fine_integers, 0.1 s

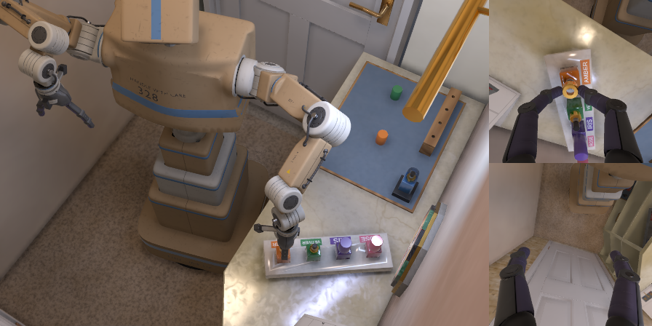R 282 -226 1210, 0 0 -100, 0 100 0, 126, tips 0 -74 146, 0 74 147. L 392 433 962, 0 0 -100, -97 -23 0, 21, tips 0 19 146, 0 -19 146. Base. Camera 981 519 2571, -45 -15 -88, -28 96 -2
28209,-22611,120979,14,-31404,21,12610,0,-7441,14611,0,7367,14672,39155,43321,96188,24613,-19468,51,2111,0,1885,14584,0,-1886,14643,0,0,0

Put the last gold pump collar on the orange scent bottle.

28212,-22618,120976,12,-31398,23,12610,0,-7436,14613,0,7360,14675,39178,43344,94969,24619,-19470,75,619,0,1181,14306,0,-705,14275,2,-5,-1
